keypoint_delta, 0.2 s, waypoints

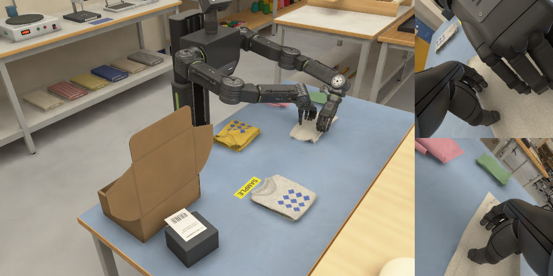R 410 863 1449, 0 100 -1, 64 1 77, 44, tips 13 11 104, 18 68 105, 3 68 105, -10 68 103, -23 69 92. L 480 863 1389, 0 100 1, 65 -1 76, 44, tips 13 -11 105, 17 -67 105, 3 -67 105, -10 -68 102, -23 -70 92. Base. Camera 882, -2 55 84, 100 4 0

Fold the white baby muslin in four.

R501500500497500498502500504t500500500i500500500m500500500r500500500l501500500 L500501500497499497503499504t500500500i500500500r500500500l500500500 B500500500
